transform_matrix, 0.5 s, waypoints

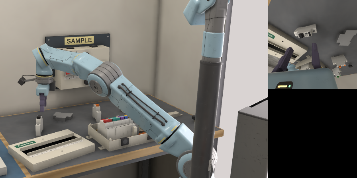R 708 125 118, 1 4 -100, 74 -67 -2, 57. Base. Camera -511 980 621, 63 -72 -28, -75 -66 4
matrix: 0.675 0.738 0.006 0.708 0.737 -0.675 0.040 0.125 0.034 -0.022 -0.999 0.118; gripper: 0.057
base: 0.000 0.000 0.000

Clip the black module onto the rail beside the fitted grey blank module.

matrix: 0.690 0.724 0.000 0.719 0.724 -0.690 0.000 0.134 0.000 0.000 -1.000 0.106
